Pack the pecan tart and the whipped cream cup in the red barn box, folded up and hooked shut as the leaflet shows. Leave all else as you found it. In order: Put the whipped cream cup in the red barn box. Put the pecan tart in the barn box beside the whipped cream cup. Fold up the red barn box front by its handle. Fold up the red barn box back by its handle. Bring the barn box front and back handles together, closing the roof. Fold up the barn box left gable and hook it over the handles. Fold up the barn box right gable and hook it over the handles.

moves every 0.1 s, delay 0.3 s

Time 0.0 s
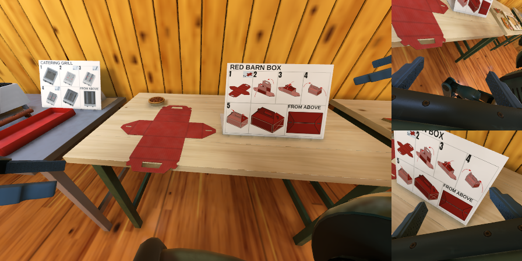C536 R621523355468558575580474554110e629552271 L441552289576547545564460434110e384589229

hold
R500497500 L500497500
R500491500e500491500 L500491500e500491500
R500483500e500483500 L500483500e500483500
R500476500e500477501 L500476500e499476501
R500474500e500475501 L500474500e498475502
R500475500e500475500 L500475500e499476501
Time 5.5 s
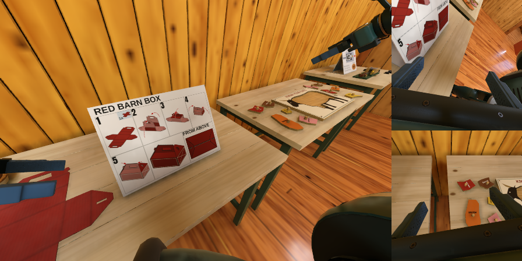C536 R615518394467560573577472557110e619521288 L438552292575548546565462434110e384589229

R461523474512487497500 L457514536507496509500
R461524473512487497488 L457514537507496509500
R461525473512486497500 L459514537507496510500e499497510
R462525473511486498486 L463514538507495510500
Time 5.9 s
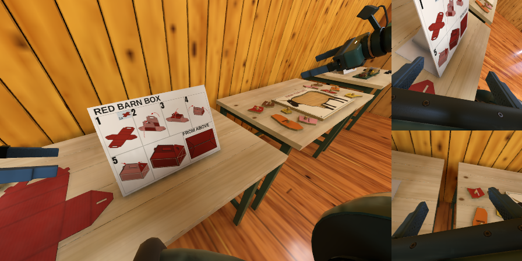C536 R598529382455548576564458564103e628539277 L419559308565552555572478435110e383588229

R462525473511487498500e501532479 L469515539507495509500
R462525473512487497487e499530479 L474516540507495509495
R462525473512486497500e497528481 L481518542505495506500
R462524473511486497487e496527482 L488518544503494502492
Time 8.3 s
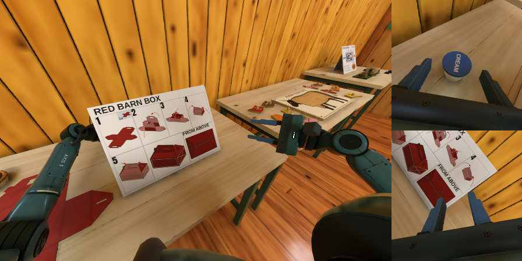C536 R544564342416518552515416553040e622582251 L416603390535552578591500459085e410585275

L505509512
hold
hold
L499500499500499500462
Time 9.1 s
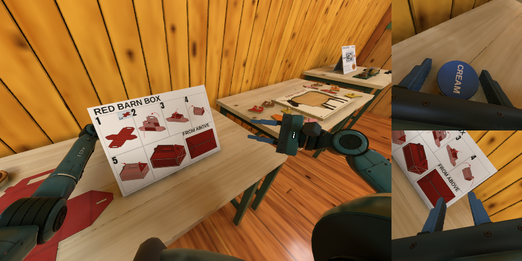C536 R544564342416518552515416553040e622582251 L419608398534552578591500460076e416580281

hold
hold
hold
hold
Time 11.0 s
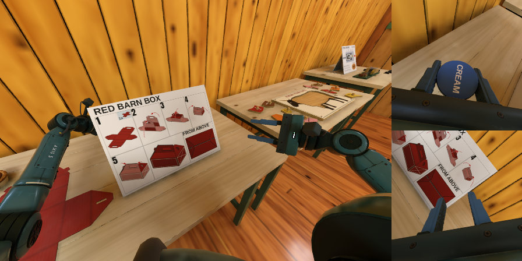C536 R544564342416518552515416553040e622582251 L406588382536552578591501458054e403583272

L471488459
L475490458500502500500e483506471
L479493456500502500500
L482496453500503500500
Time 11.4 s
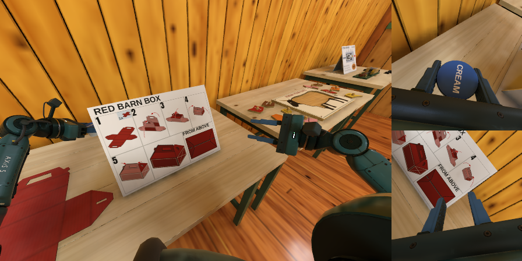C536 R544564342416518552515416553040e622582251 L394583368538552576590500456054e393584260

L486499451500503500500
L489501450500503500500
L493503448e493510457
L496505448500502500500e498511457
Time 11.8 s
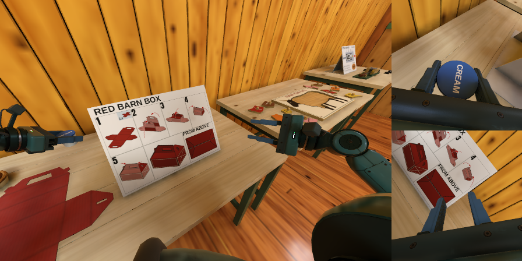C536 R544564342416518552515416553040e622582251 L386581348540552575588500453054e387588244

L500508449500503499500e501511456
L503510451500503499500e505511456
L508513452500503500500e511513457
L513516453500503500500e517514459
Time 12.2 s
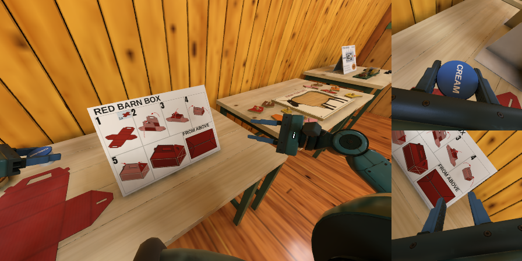C536 R544564342416518552515416553040e622582251 L384583326542552574587500451054e385592225

L517519454500503500500e522516460
L519521456499503499500e527516461
L521522457500503499500e531515462
L520521459500503500500e532513465
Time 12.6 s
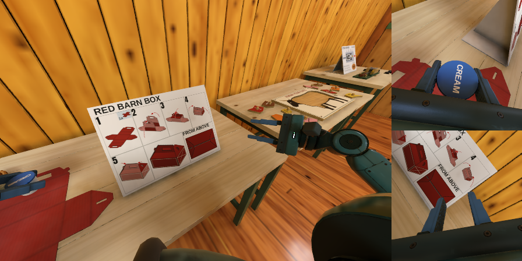C536 R544564342416518552515416553040e622582251 L390590304545552573585501447054e392598207

L512514474e522507478
L504505490e508502492
hold
L500501500
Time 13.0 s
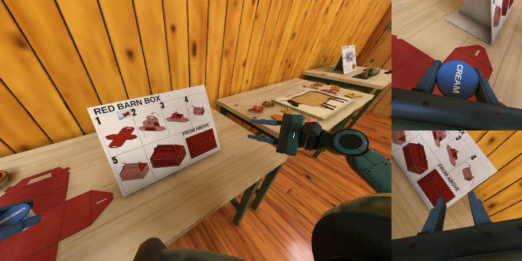C536 R544564342416518552515416553040e621582251 L397597290547552571583501445054e404603194

L501502501
L506512503
L511522504
L509524502
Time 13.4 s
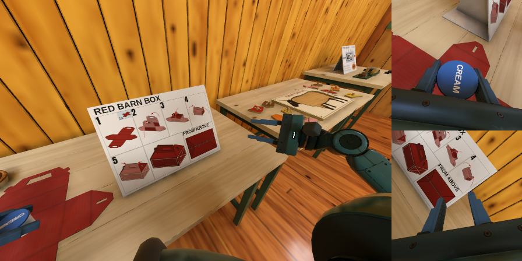C536 R544564342416518552515416553040e622582251 L397597290547552571583500445054e404603194

L504520501500500500530
L500512500
hold
hold
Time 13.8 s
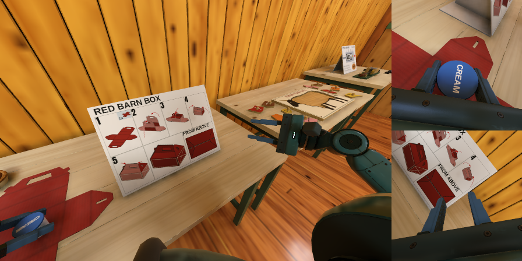C536 R544564342416518552515416553040e622582251 L400606291547552571583500445056e409606192

hold
hold
L499498498
L493489490
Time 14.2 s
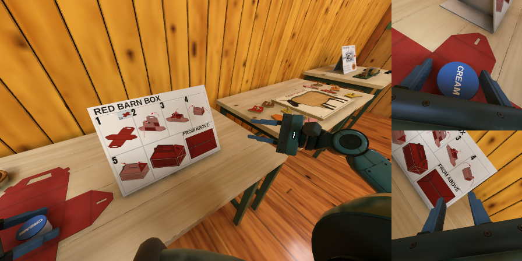C536 R544564342416518552515416553040e622582251 L400607291547552571583500445084e410606192

L487480482
L484476478
L482477479500499500503
L474483490500495500500
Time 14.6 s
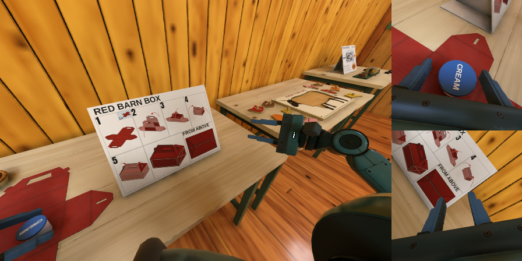C536 R544564342416518552515416553040e622582251 L397603287547552571583500445084e408604190

L464490502500490499504
L455494513500486500500
L451497518499484500504
L449498520499483500500
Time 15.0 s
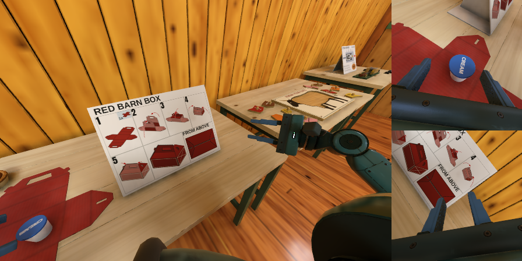C536 R544564342416518552515416553040e622582251 L384595283540552576588500453091e404601189

L449499520500483500504e485495517
L449499520500483501500e485495518
L448499520500483501503e484493518
L449499519499483500500e484491517
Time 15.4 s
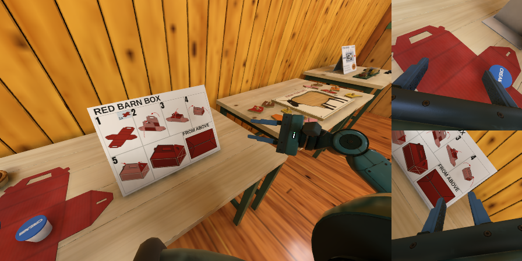C536 R544564342416518552515416553040e622582251 L365594290524553582596499473099e397598195

L448498519499482500504
L449498518500482501500
L449499518500483501504
L449499518500483500500
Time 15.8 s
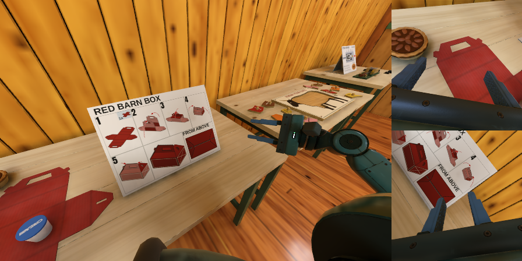C536 R544564342416518552515416553040e622582251 L340594299500554584600499500106e389594203

L451499517500483500500
L470499510500489501500
L490500503
hold
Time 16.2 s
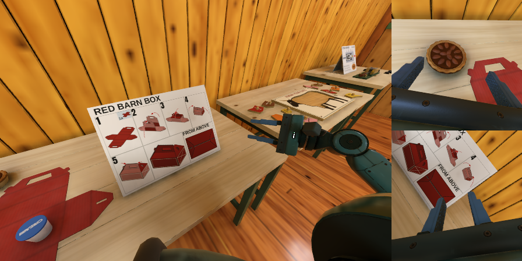C536 R544564342416518552515416553040e622582251 L322593306483554582598499521110e382588212

hold
hold
hold
L503512510e504506508
L505523519e506510514
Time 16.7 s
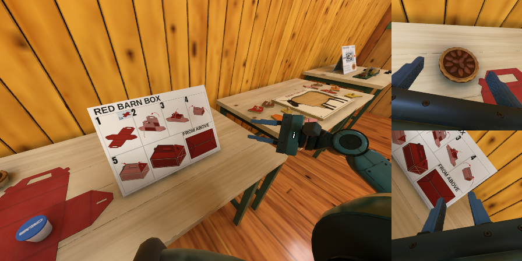C536 R544564342416518552515416553040e622582251 L319593306479554582597500525110e382588213

L503525523e504507518
L497518522e501502519
L495515522e500499521
L494516521e500499522
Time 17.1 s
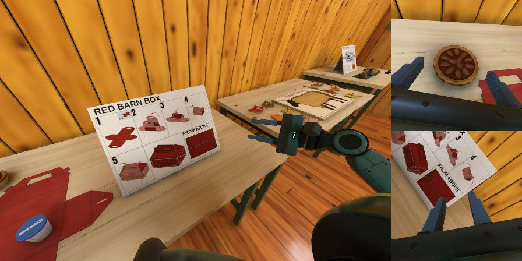C536 R544564342416518552515416553040e622582251 L320602314479554582597500524110e384590217

L494516521
L494515520
L496509513500499500500
hold
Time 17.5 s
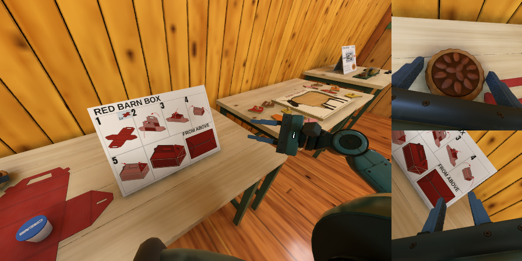C536 R544564342416518552515416553040e622582251 L318608322480554582597500524110e384590227

hold
L500500499500500500479
hold
hold
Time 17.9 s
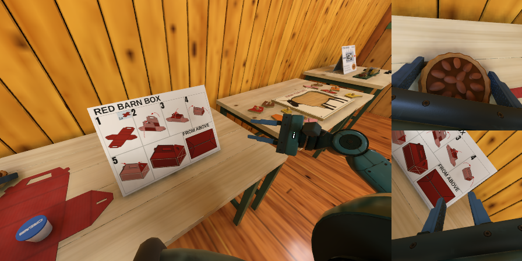C536 R544564342416518552515416553040e622582251 L317610326479554582597500525110e384589231

hold
hold
hold
hold
hold
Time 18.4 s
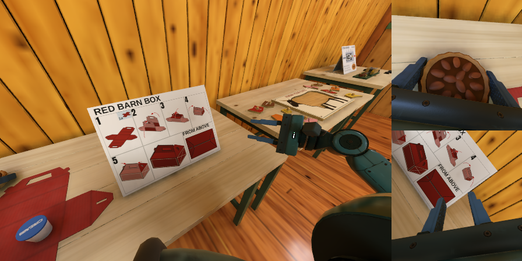C536 R544564342416518552515416553040e622582251 L317610325479554582597500525098e384589230

hold
hold
L501484500
L502468499
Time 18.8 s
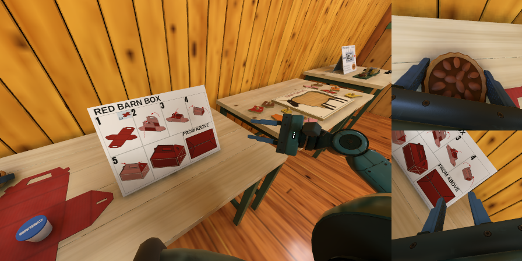C536 R544564342416518552515416553040e622582251 L317610325479554582597500525091e384589230

L508464494500503500500
L518475487500506500500
L529487479500510500500e503507474
L539496472500514500500e508512469
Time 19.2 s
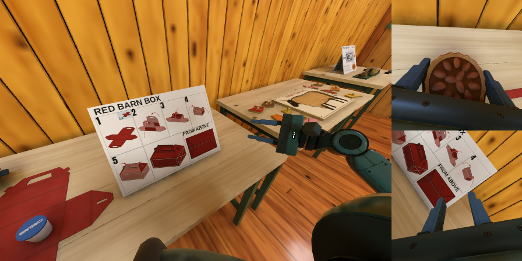C536 R544564342416518552515416553040e621582251 L319600324480554582597500523090e381587228

L544501468500517500500e511513466
L546502467500517500500e512513466
L546502466500517500500e514512468
L546502465500517500500e516511470
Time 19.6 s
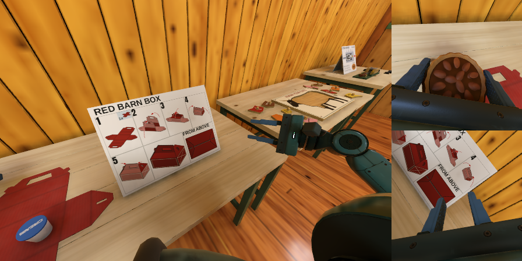C536 R544564342416518552515416553040e622582251 L333597313495554584600500506090e384591215

L546503465500517500500e517510473
L546503465500517499500
L546503465500517499500
L545502465500517500500
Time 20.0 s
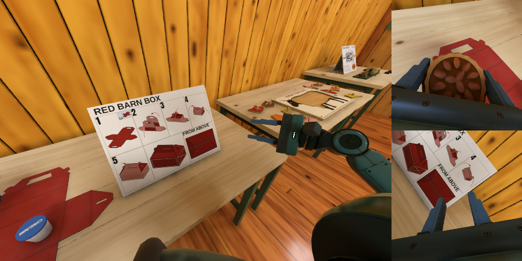C536 R544563342416518552515416553040e622582251 L355598297518554582598501479090e391596202

L546502464500517500500
L542502467500516500500
L527502479500511500500
L510501492
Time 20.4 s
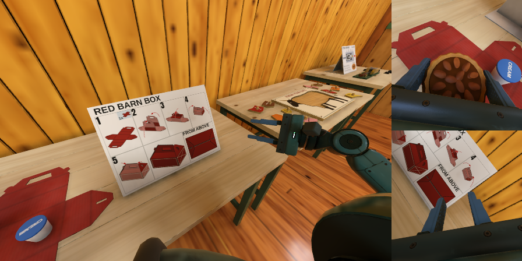C536 R544563342416518552515416553040e622582251 L374598282536554576590500457090e399599191

hold
hold
L504512503
L507524506
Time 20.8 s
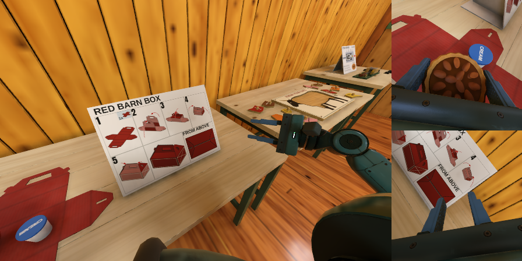C536 R544563342416518552515416553040e622582251 L379599279541554573587501451090e402599188

L505526505
L502519502500500500520
L500510500
hold
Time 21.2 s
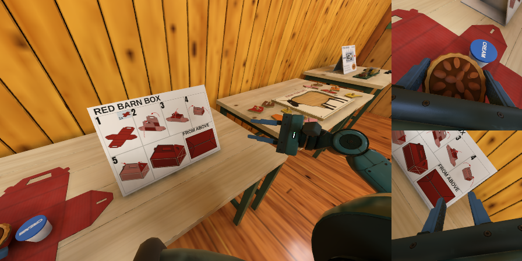C536 R544564342416518552515416553040e622582251 L381606280541554573587500450090e405601188

L500501500
hold
hold
L499498498
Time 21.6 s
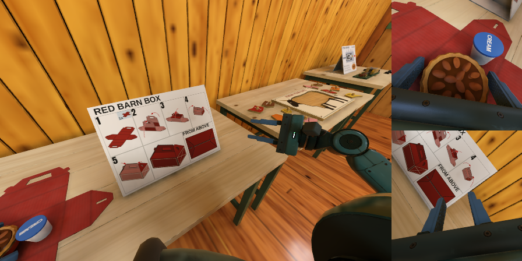C536 R544564342416518552515416553040e622582251 L381609280541554573587500450110e406602188

L494489490
L489480481e496494495
L487475476e495492494
L487473477e492491494
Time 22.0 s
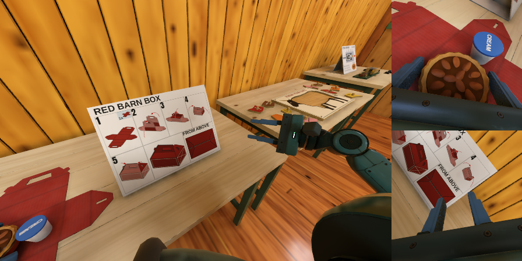C536 R544564342416518552515416553040e622582251 L380607279541554573587500451110e406601187

L490466481
L493462487
L497474493
L499491498
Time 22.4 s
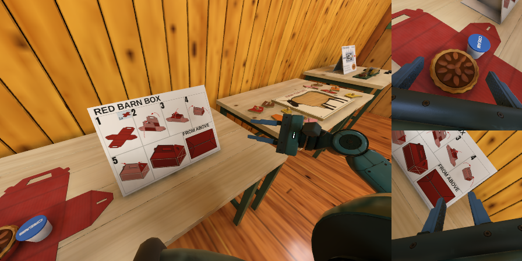C536 R544564342416518552515416553040e622582251 L374595269541554573587500451110e403597185

hold
hold
B499501501
B496504503
B491509506
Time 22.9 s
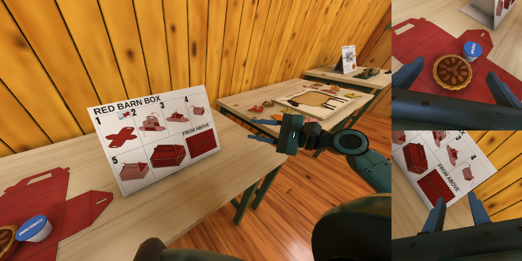C536 R544563342416518552515416553040e622582251 L374588267541554573587500451110e400595184

B487514509
B483518511
B479522514
B475526516
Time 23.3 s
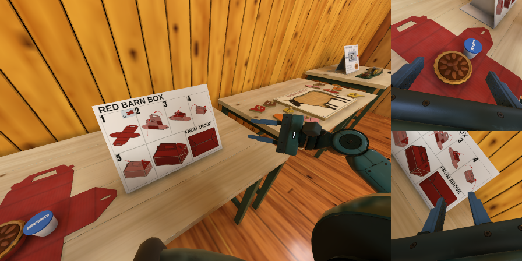C536 R544564342416518552515416553040e621582251 L374588267541554573587500451110e400595184

B472529519
B469532520
B467534522
B465535523
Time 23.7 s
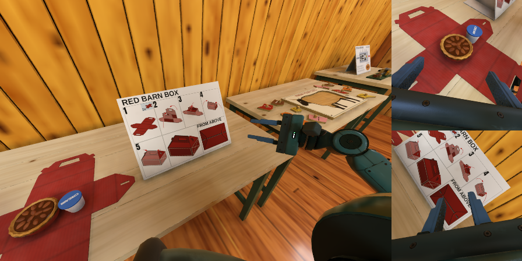C536 R544564342416518552515416553040e622582251 L374588267541554573587500451110e400595184

B464537524
B464537524
B464537524
B464536523
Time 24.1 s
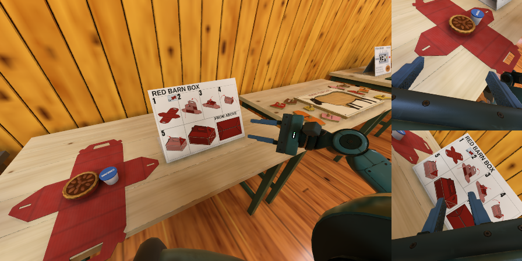C536 R544563342416518552515416553040e623582252 L374588267541554573587500451110e401595188

B465536522
B467534522
B470531521
B473528518
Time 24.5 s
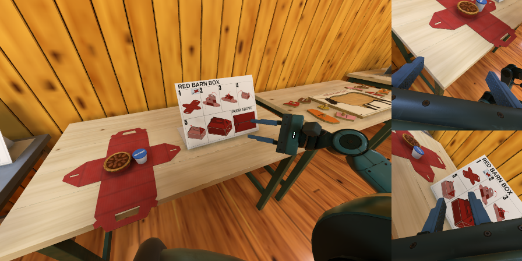C536 R544563342416518552515416553040e622582251 L374588267541554573587500451110e400595185

B476525516
B480521514
B483517511
B488513508
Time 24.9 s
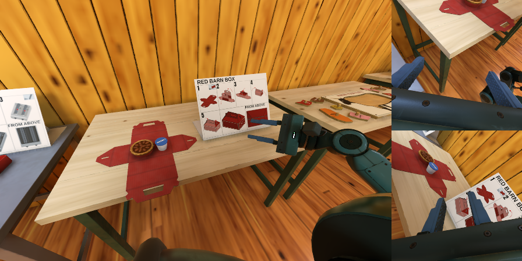C536 R544563342416518552515416553040e623582252 L374588267541554573587500451110e401595187

B492509505
hold
hold
hold
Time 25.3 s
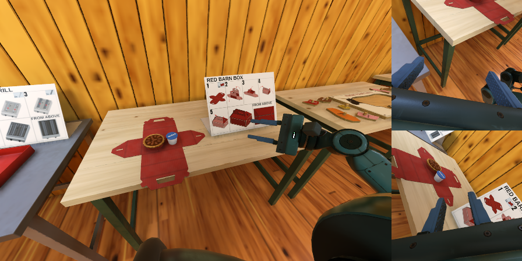C536 R544563342416518552515416553040e622582251 L374588268541554573587500451110e400595185

hold
hold
R489513488503497499500 L520501511500504500494
R477527477505494499500 L541503521499508501488
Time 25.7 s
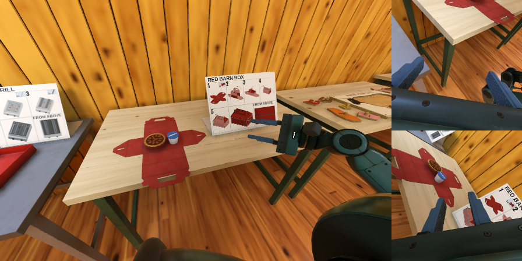C536 R544564342416518552515416553040e622582251 L374588268541554573587500451110e400595184

R472533472506493499500 L550504525499509501500
R472533472507493498500 L549503525499509501492
R473533472507493498500 L549503525500509501500
R473533471506492498500 L550503525500509501494
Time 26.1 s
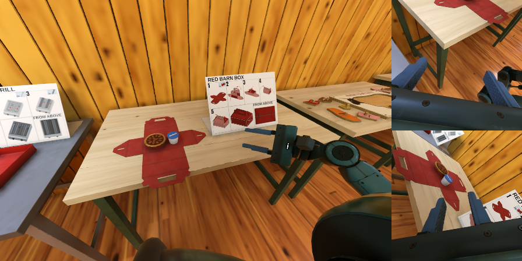C536 R537573334413516547511413549040e617588245 L387589275547555569582501443098e400596186

R472533471506492498500 L550503526499509500500
R472533471506492498500 L549503526499509500494
R473533472506493498500 L549503525499509501500e488501524
R473533471506493498500 L549503525500509501494
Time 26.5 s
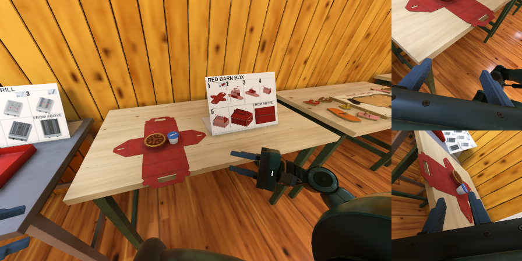C536 R525586322409513539504408540040e610595236 L408591286555557561574501433086e398597191

R473532472506492498500 L548503525500509501500
R473533471506492498500 L549504525499509501495
R473533471506492498500 L548503525499509501500e496506545
R475531473506493498500 L547503525500509500494e504510549
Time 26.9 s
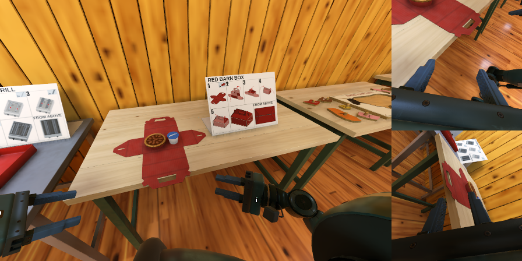C536 R513600310406512531498405531040e603599228 L429592297562558553564501423074e392597203

R485519483 L548503526500509500500e511511551
R495506494501498500500 L548503526499509501494e516510552
L548502525499509501500e520508551
L548503526499509501494e524507550
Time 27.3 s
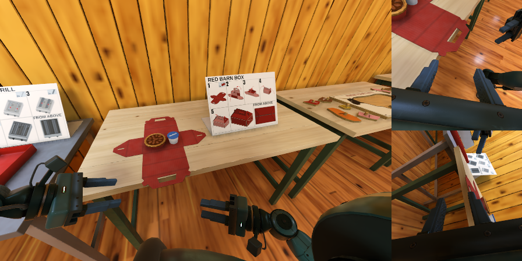C536 R504612300403512523494403523040e596602223 L450594307568559543553501415063e393600223

L547504526500508501500
L544507523500508501500
L531517516500506500500
L516525509500503500500
